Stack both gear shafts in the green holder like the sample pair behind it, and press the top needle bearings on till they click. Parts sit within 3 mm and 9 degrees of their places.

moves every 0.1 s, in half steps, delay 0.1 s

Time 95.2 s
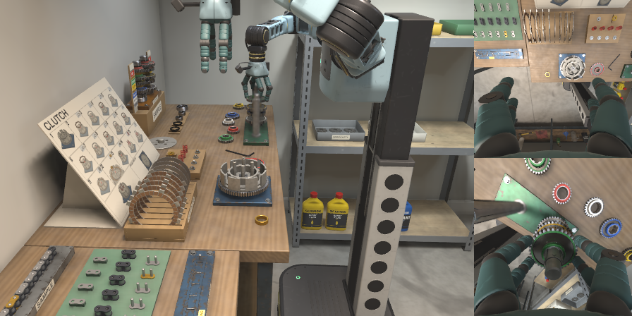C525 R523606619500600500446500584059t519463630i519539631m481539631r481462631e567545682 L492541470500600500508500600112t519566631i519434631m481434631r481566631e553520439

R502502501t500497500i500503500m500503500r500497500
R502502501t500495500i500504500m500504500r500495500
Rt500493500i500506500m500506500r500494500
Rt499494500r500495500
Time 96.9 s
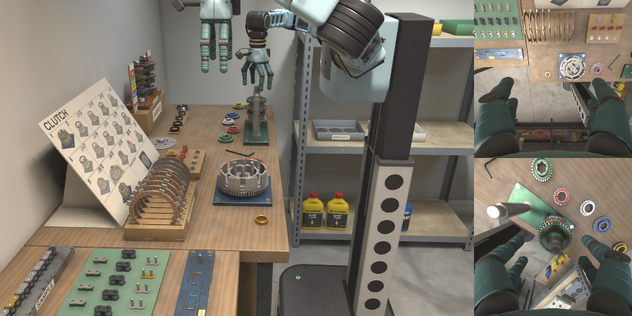C525 R523590616500600500446500584084t519450631i519550631m481550631r481450631e562540680 L493541470500600500508500600112t519566631i519434631m481434631r481566631e553520439

R488484367
R489494356
R489500352
R491504353e388482380
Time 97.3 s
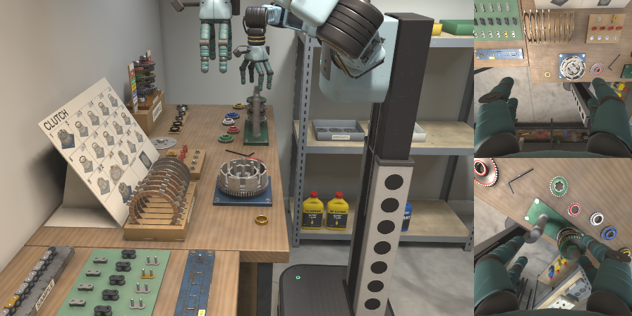C525 R521587597500600501446500584084t519450631i519550631m481550631r481450631e542536667 L492541470500600500508500600112t519566631i519434631m481434631r481566631e553520439

R492516364e407492387
R493532376
R493558385
R493578391
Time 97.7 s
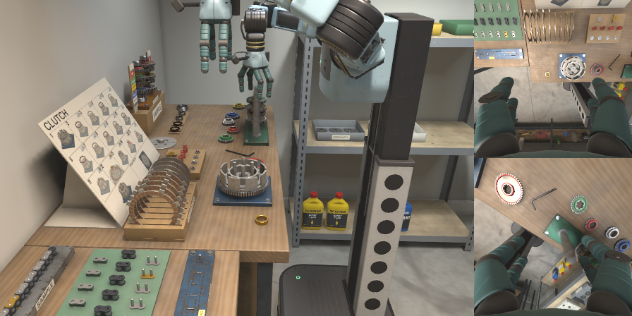C525 R519590576501600501446499584084t519450631i519550631m481550631r481450631e528536649 L492541470500600500508500600112t519566631i519434631m481434631r481566631e554520439

R492592393497498501500
R492598393
R492602393
R492602393e477550386
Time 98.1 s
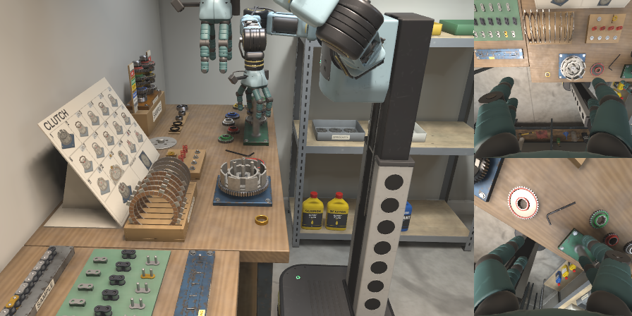C525 R517603559501600501445500584084t519450631i519550631m481550631r481450631e521543633 L492541470500600500508500600112t519566631i519434631m481434631r481566631e554520439

R494602394
R494598398
R494586416
R496570437
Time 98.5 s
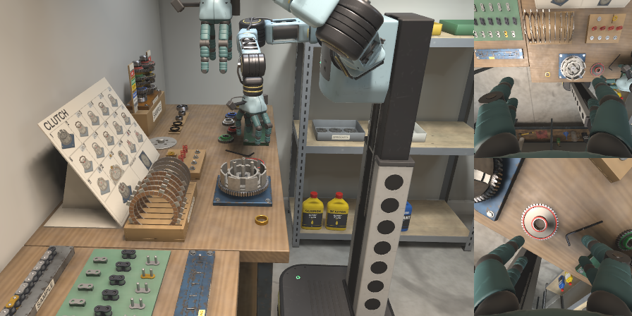C525 R516618543501600501445500584084t519450631i519550631m481550631r481450631e520550616 L492541470500600500508500600112t519566631i519434631m481434631r481566631e553520439

R497544463
R499524482
hold
R502504501499500502500
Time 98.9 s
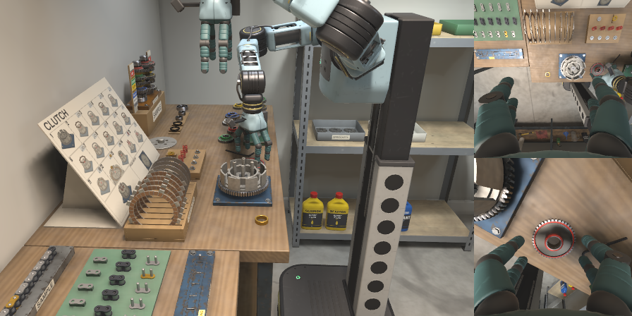C525 R515625537501600500445500584084t519450631i519550631m481550631r481450631e520554611 L492541470500600500508500600112t519566631i519434631m481434631r481566631e553520439

hold
hold
hold
hold
hold
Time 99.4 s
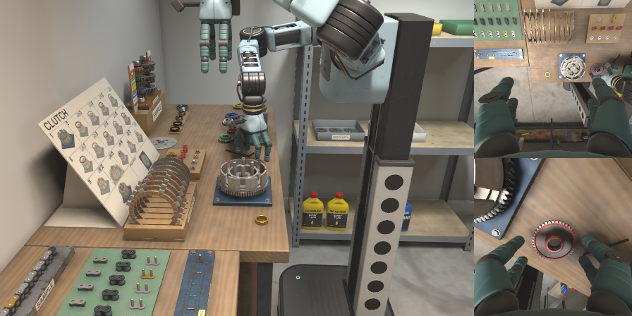C525 R515626537500600500445500584084t519450631i519550631m481550631r481450631e520554611 L492541470500600500508500600112t519566631i519434631m481434631r481566631e553520439

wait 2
R500516504
R499534506
R501548507
R501548507t500507500i500494500m500494500r500506500
R502536505500496500500i500489500m500489500r500512500
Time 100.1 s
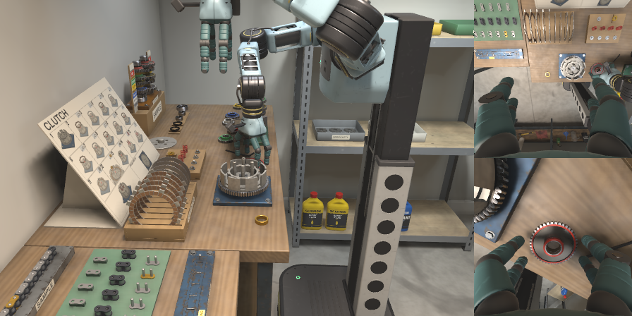C525 R515630537500600500445500584083t519450631i519550631m481550631r481450631e521557611 L492541470500600500508500600112t519566631i519434631m481434631r481566631e553520439

Rt500506500m500489500r500511500
Rt500502501i500499500m500499500r500501500
Rt500521499i500473497m500472497r500528497
R502504501499498502500t500539491i500447483m500446483r500554483
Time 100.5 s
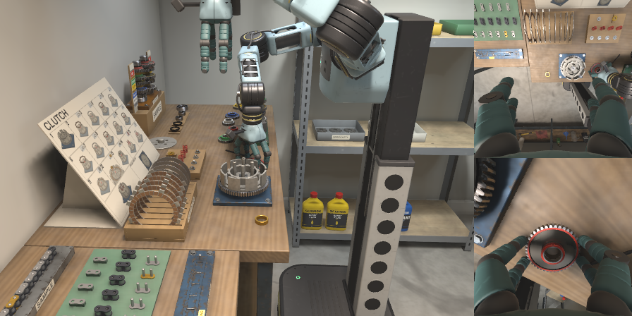C525 R515634537500600500444500583075t519455631i519545631m481546631r481454631e521558611 L493541470500600500508500600112t519566631i519434631m481434631r481566631e553520439

Rt500550482i500433466m500432465r500568466
Rt499547483r500566466
R501502503500500500500t499543486i500437471m500436471r500563471
Rt499539489i500441476m500440476r500558476
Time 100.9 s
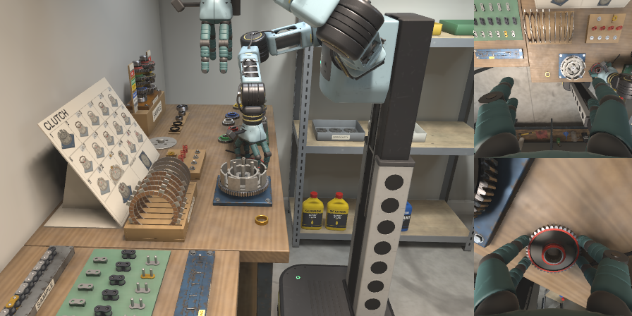C525 R515634537500600500443500582068t520459630i519544631m481545631r481457631e521558611 L492541470500600500508500600112t519566631i519434631m481434631r481566631e553520439

Rt499537490i500444479m500443479r500555479
Rt498535492i500447482m500445482r500553482
Rt498533492i500448483m500447483r500551483
R500500504t498532493i500450485m500448485r500550485
R501484507m500449485r500549485
R502462514t499531493i501451485e494472517
R505430533r501548486
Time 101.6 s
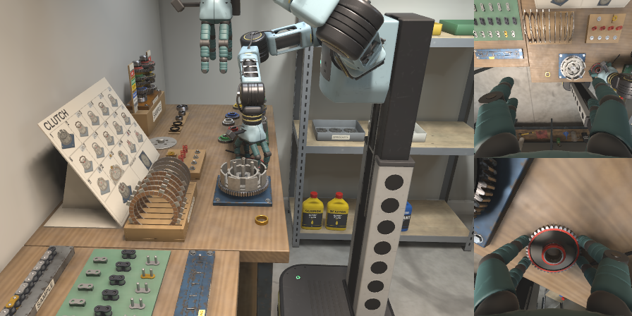C525 R515633538500600500443500582069t520459630i519544631m481545631r481457631e521557612 L492541470500600500508500600112t519566631i519434631m481434631r481566631e553520439

R508404559
R512390580m501450486r501548486
R513384596
R513384605
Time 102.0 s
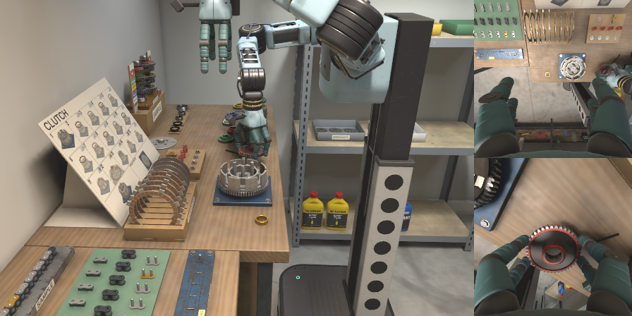C525 R516620546500600500443500582069t520459630i519544631m481545631r481457631e520549623 L492541470500600500508500600112t519566631i519434631m481434631r481566631e553520439

R513386607e521440608
R513388607e529440606
R513388607501502498500e538446605
R514392610e548450608
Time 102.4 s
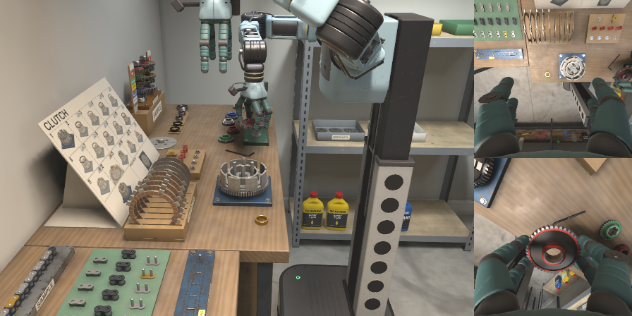C525 R517603561499600499443500582069t520459630i519544631m481545631r481457631e524540640 L492541470500600500508500600112t519566631i519434631m481434631r481566631e554520439

R515398617
R515418626t498531494i501451486m501450486r501548486
R516438637
R517462644i501451486m501450486r501548486
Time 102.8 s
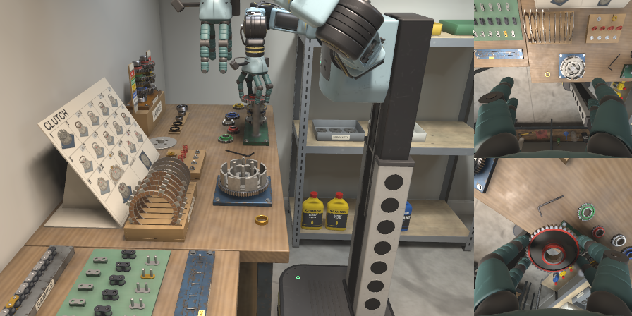C525 R519589579500600499444501583069t520459630i519544631m481545631r481457631e533535657 L492541470500600500508500600112t519566631i519434631m481434631r481566631e554520439

R519478652503502499500i501451486m501450486r501548486
R520490654i501451486m501450486r501548486
R519496652i501451485m501450485r501548485
R519506636i501451485m501450485r501548485
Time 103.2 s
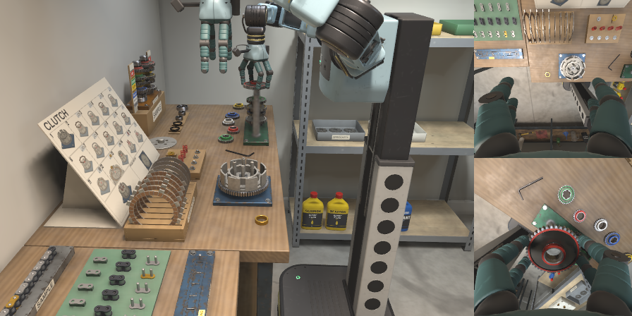C525 R521585601500600499444501583069t519459630i519544631m481545631r481457631e552537674 L492541470500600500508500600112t519566631i519434631m481434631r481566631e554520439

R516516615i501451485m501450485r501548485
R513528578i502451486m502450486r502548486
R508536545i502451486m502450486r502548486
R504536520i502451486m502450486r502548486
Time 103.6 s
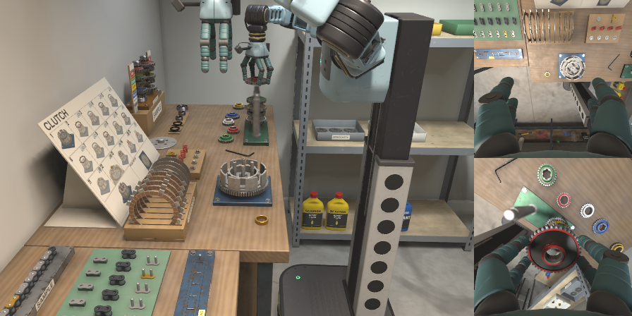C525 R523588618500600499444501583069t519459630i519544631m481545631r481457631e566540682 L493541470500600500508500600112t519566631i519434631m481434631r481566631e553520439

R501532507i502451486m502450486r502548486
R501520503i502451485m502450485r502548485
Ri502451485m502450485r502548485
Ri502451485m502450485r502548485
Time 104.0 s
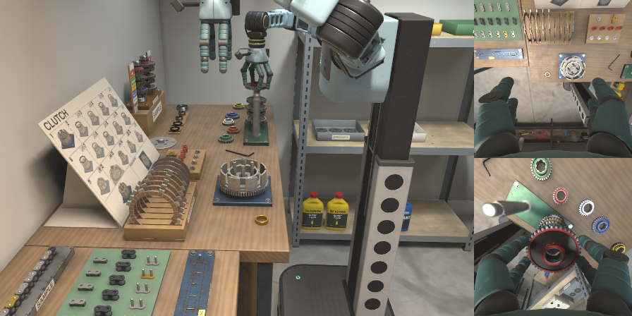C525 R523593619500600500445500583069t519459630i519544631m481545631r481457631e567542682 L492541470500600500508500600112t519566631i519434631m481434631r481566631e553520439

Ri502451486m502450486r502548486
Ri502451486m502450486r502548486
R503498499i502451486m502450486r502548486
Ri502451485m502450485r502548485
R503504499i502451485m502450485r502548485
R503508497i502451485m502450485r502548485
R503512497499500502500i502451486m502450486r502548486
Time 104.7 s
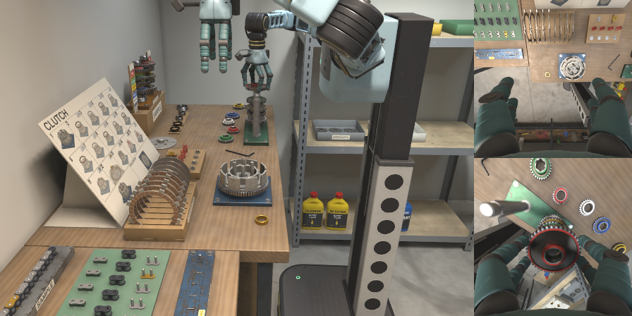C525 R523594619500600500445500583069t519459630i519544631m481545631r481457631e567542682 L492541470500600500508500600112t519566631i519434631m481434631r481566631e553520439

R503510499i502451486m502450486r502548486
R500508500i502451486m502450486r502548486
R500504500i502451485m502450485r502548485
R503500499i502451485m502450485r502548485
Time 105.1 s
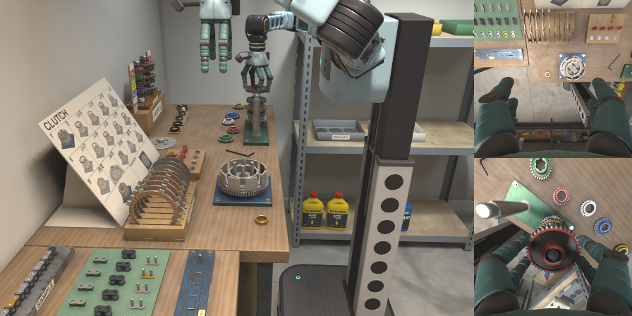C525 R523595619500600500445500583069t519459630i519544631m481545631r481457631e567543682 L492541470500600500508500600112t519566631i519434631m481434631r481566631e553520439

R505500498i502451485m502450485r502548485
R504500500i502451486m502450486r502548486
R503500503i502451486m502450486r502548486
R503500503i502451486m502450486r502548486
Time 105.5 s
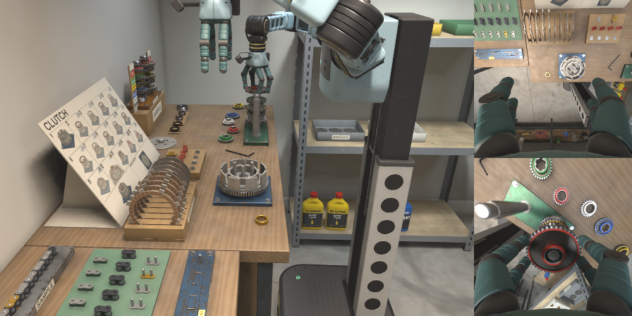C525 R523596619500600500445500583069t519459630i519544631m481545631r481457631e567543682 L492541470500600500508500600112t519566631i519434631m481434631r481566631e553520439

R502502501i502451485m502450485r502548485e498494499 Le497500501
Rt499532493i502451485m502450485r502548485
Ri502450485m502449485r502549485
Ri502451485m502450485r502548485
